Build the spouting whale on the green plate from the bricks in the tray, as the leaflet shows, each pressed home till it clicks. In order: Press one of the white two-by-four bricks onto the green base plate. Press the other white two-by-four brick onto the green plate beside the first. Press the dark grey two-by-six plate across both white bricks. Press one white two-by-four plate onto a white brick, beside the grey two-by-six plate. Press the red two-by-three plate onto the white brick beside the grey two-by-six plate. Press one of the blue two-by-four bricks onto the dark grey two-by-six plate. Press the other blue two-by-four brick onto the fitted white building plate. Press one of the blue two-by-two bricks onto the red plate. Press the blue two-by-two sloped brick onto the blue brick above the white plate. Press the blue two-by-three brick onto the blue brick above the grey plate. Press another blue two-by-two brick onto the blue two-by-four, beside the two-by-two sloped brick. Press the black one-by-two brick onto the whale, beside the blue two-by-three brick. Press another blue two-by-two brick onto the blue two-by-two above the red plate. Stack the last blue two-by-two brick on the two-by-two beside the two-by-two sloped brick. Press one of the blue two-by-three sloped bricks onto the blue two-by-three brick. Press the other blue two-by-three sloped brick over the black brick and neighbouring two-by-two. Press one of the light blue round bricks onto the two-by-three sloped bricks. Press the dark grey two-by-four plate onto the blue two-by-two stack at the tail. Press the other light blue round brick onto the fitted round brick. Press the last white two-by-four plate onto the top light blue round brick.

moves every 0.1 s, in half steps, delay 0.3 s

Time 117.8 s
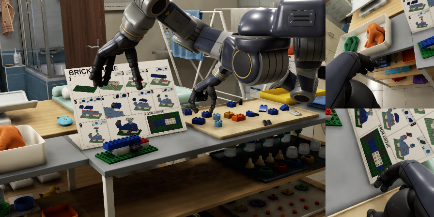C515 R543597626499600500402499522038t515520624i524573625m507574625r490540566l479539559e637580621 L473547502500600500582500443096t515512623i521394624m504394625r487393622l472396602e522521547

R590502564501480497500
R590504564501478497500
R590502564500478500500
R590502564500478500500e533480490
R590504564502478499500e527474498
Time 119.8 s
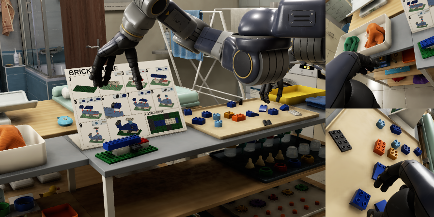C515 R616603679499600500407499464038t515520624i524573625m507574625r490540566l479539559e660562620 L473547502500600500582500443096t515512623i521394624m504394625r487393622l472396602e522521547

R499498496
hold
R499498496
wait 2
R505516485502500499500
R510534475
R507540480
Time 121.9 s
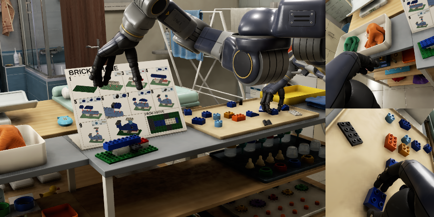C515 R617613676500600501407500464038t515520624i524573625m507574625r490540566l479539559e661568616 L473547502500600500582500443096t515512623i521394624m504394625r487393622l472396602e522521547

R501498497499498498500t500508500i500496500m500492500
Rt500509500m500491500
R499496498t500504500i500496500m500496500
R499488496t500498500i500496500m500501500e504492500
R500466496i500498500e509484501
R497446493501502502500t501514497i499495499m499493498r500500499l500500499e510480505
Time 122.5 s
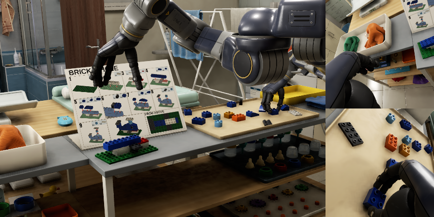C515 R617613676501600500407501463029t515525624i524570625m507568625r490540566l479539559e660567617 L473547502500600500582500443096t515512623i521394624m504394625r487393622l472396602e522521547

R470442477501506502500t503528491i498490497m499487495r500500497l500500497
R441454458500510500500t504536486i498484494m499483493l501500497
R423470443500516500500t503533487i498483494r500500497
R417484437500522500500m500483493r500500497l501501498e503532473
R413492434500524500500l501501498e500530477
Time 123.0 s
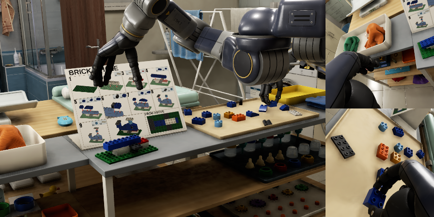C515 R611602671500600500406500467026t515527624i523568625m506568625r490540563l479539557e663566615 L473547502500600500582500443096t515512623i521394624m504394625r487393622l472396602e522521547

R412494435500524500500r500500497l500500498e493530481
R412494435498524501500t503531488i498484495m499484494r500500497l500500498e487530488
R412492435499524503500t503529489l500500498e483526494
R412492435501524502500t502528490i498485496m498485495r500501498l500501498e479522501
R413494434500524500500t502527491i499486496l500501498e473518508
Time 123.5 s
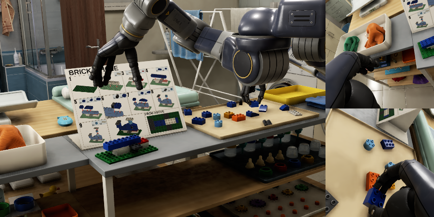C515 R585599653501600500400501490025t515527624i523568625m507567625r491540559l479540553e662574610 L473547502500600500582500443096t515512623i521394624m504394625r487393622l472396602e522521547

R413494434500524500500t502526491m499486495r499501498e466514517
R412494435500524500500t502525491i499487496r499501499l500501499e459510526
R413494434498524501500t502524492m500487495e450508532
R413494434499524503500i498488497r500502499e439506536
R414494436501526502500t502523493
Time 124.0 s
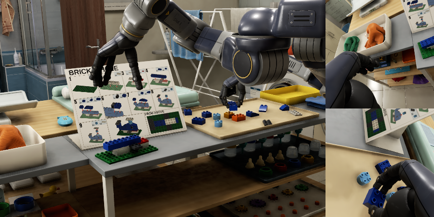C515 R560598636501600500401501513026t515527624i524568625m506567625r490541557l478541551e654578613 L473547502500600500582500443096t515512623i521394624m504394625r487393622l472396602e522521547

R412492437500526500500
R412494435500524500500
R412494435500524500500i499489497m500488496
R413494434501524502500
R413494434501524502500e378484516
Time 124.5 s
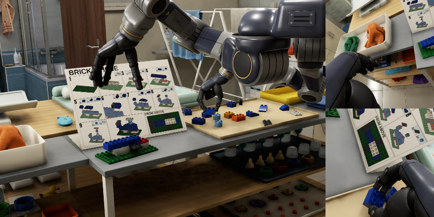C515 R536596619501600500406501535026t515526624i523567625m506567625r490543556l478542551e632579624 L473547502500600500582500443096t515512623i521394624m504394625r487393622l472396602e522521547

R413494434500524500500t502525492m499487495e374478505
R412492435500524500500e371476491
R413494434501524502500e376476476
R413494434501524502500e380476466
R413494434500524500500e384472454
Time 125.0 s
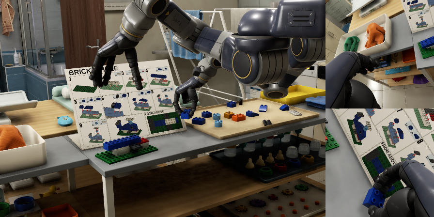C515 R514595604501600500415501553026t515526624i524567625m506567625r490543556l478542551e598575626 L473547502500600500582500443096t515512623i521394624m504394625r487393622l472396602e522521547

R413494434500524500500e394470444
R417502437501524502500e406472437
R424512441501522502500e420478434
R439524452501518502500e444488442
R458530467501512502500e464494456
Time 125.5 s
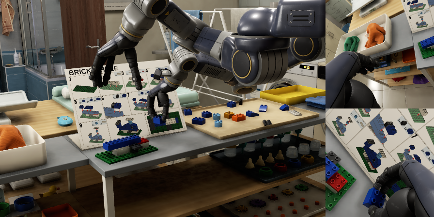C515 R490595587501600500430501571026t515526624i524567625m506567625r490543556l478542551e568567613 L472547501500600500582500443096t515512623i521394624m504394625r487393622l472396602e522521547

R481520484501506502500
R497506497
R503500501
hold
hold
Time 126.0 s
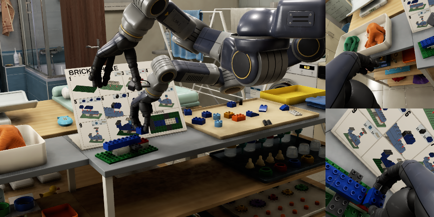C515 R480600580501600500438500578026t515526624i524567625m506567625r490543556l478542551e559565603 L472547501500600500582500443096t515512623i521394624m504394625r487393622l472396602e522521547

hold
R504500500
hold
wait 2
R501510502
R501522504
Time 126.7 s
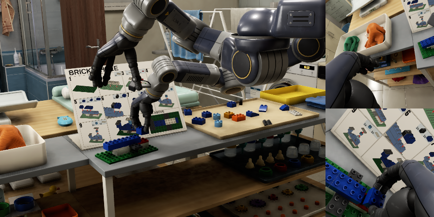C515 R480600580500600500437500578026t515526624i524567625m506567625r490543556l478542551e559565604 L472547501500600500582500443096t515512623i521394624m504394625r487393622l472396602e522521547

R501522502
R500516500
R499510498
R501508497
hold
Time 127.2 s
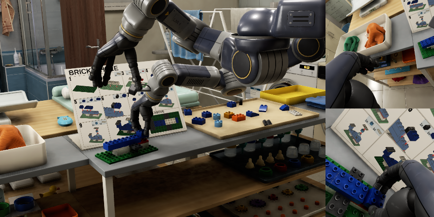C515 R480604580500600500437500578026t515526624i524567625m506567625r490543556l478542551e560567603 L472547501500600500582500443096t515512623i521394624m504394625r487393622l472396602e522521547

hold
hold
R502498499
R502494499
hold
R501496497
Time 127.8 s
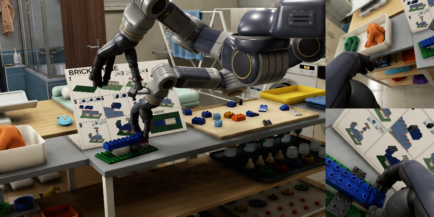C515 R479605580500600500437500578026t515526624i524567625m506567625r490543556l478542551e560568603 L472547501500600500582500443096t515512623i521394624m504394625r487393622l472396602e522521547

R501500497
R502504499
hold
R503502501
hold
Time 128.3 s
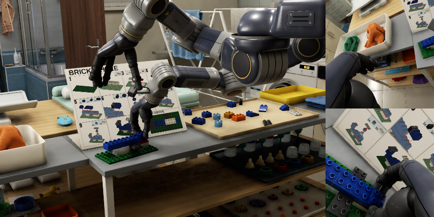C515 R479605580500600500437500578026t515526624i524567625m506567625r490543556l478542551e560568603 L472547501500600500582500443096t515512623i521394624m504394625r487393622l472396602e522521547

hold
R502504499t503531488i498485495m499484492
R502508499t503533487m499483492
R503518501t503534487i498483495m499482492
R503526501
R503524501
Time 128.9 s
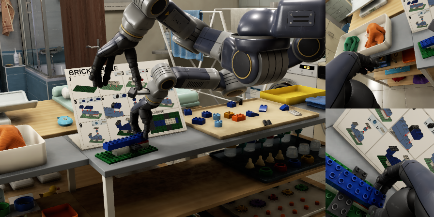C515 R479606580500600500437500578025t515526624i524567625m506566624r490543556l478542551e560568603 L472547501500600500582500443096t515512623i521394624m504394625r487393622l472396602e522521547

Rt504536486m500484494
R504514500
R504506500
hold
hold
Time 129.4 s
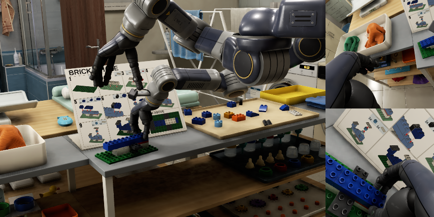C515 R479606580500600500437499578025t515526624i524566625m507566624r490543556l478542551e560569602 L473547501500600500582500443096t515512623i521394624m504394625r487393622l472396602e522521547

hold
R504504499t502519495i499492498m499491497
R502502499t500499500i500499500m500499500
Rt500498500i500501500m500501500
R504500499t500498500i500503500m500503500
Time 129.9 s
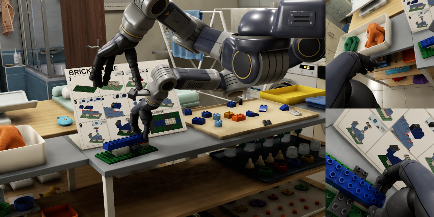C515 R479606580500600500437500578026t515526624i524567625m507566625r490543556l478542551e560569603 L472547501500600500582500443096t515512623i521394624m504394625r487393622l472396602e522521547

R504496499t500498500i500504500m500504500
R504490499t500495500i500506500m500506500r500499502l500499501
R502472499t500497500i500504500m500504500r500500504l501497503
R506456504r500499503l500498505e493478511
R530452523500502500500r500498506l500499503e511484530
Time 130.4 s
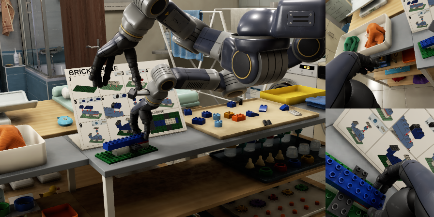C515 R479606580501600500437500578035t515521624i524571625m507571625r490543556l478542551e560568603 L472547501500600500582500443096t515512623i521394624m504394625r487393622l472396602e522521547

R561458543500504500500t500501500m500500501r500498505l500500502e535502547
R581472555498506501500r500499505l501500502e555518554
R587490561500508500500r500500502e566526552
R590500564500508500500r500500502e575528547
R592502564499508498500l500500502e580528543
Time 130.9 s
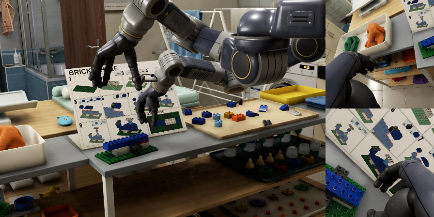C515 R490595588500600500439500580038t515520624i524573625m507573625r490540564l478539556e566567612 L472547501500600500582500443096t515512623i521394624m504394625r487393622l472396602e522521547

R592504564499508498500e582528537
R590504563500510500500l500500502e587526532
R590504563502510499500e590524524
R590502563501508497500e594520518
R590504563499508498500e599520512
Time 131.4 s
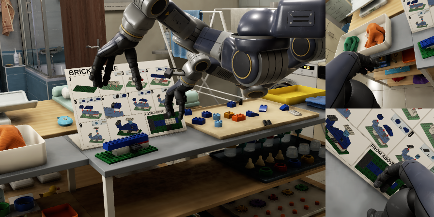C515 R514596605499600500446500584038t515520624i524573625m507573626r490540566l479539559e589575623 L472547501500600500582500443096t515512623i521394624m504394625r487393622l472396602e522521547

R590504563499508498500e600518505
R590502563499508498500e601516496
R590502563500510500500e602512487
R590502563502510499500e601510479
R590502563502508499500e598508470
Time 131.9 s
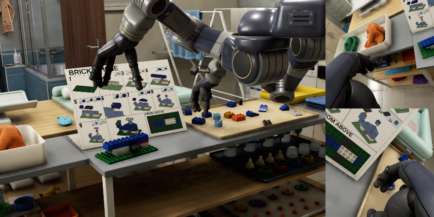C515 R539597623500600499453501588038t515520624i524573625m507573626r490540566l479539559e617581625 L473547502500600500582500443096t515512623i521394624m504394625r487393622l472396602e522521547

R590502563500508500500e593506463
R590504563499510498500e587506459
R590502564500510500500e577502454
R590502563500508500500e572500452
R590502563500508500500e562496453
